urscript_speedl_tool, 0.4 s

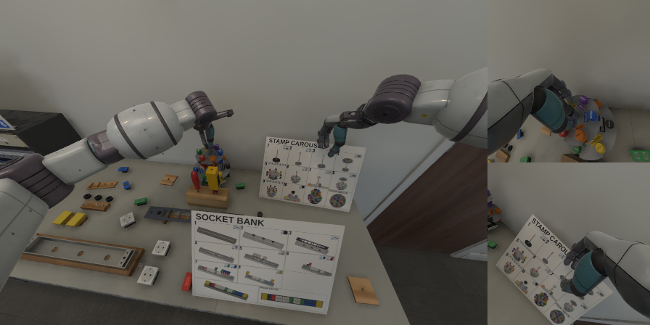R 317 370 492, 0 100 -1, -8 1 100, 35, tips 21 30 153, 34 86 155, 9 86 155. L -162 444 616, 3 100 0, 44 -1 -90, 34, tips 22 -31 153, 34 -86 154, 9 -86 154. Base. Head 0 42. Camera 1458, 0 67 74, 100 0 0

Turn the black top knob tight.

speedl(in_tool([0.000, 0.000, 0.000, 0.00, 0.00, 0.00]), a=5) # right
rq_move(179) # right
set_thumb([0.000, 0.000, 0.000]) # right
set_index([0.000, 0.000, 0.000]) # right
set_middle([0.000, 0.000, 0.000]) # right
speedl(in_tool([0.003, 0.000, 0.001, 0.02, 0.01, -1.61]), a=5) # left
rq_move(181) # left
set_thumb([0.000, 0.000, 0.000]) # left
set_index([0.000, 0.000, 0.000]) # left
set_middle([0.000, 0.000, 0.000]) # left
set_base([0.000, 0.000, 0.000])
set_head([0.00, 0.00])
